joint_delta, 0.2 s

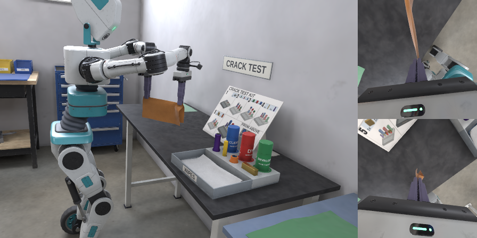R joints 107 47 -94 93 -78 98 96, 482 -252 183, -1 0 -100, -76 -65 1, 3. L joints 109 -3 -89 89 -71 91 43, 348 -97 184, 0 1 -100, -76 -65 0, 2. Torso joints 359. Base. Camera -90 -1499 489, 40 87 -28, 92 -40 8

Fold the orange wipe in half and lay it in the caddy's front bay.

R499500500499499499499502 L500500500499500500500499 B444500501
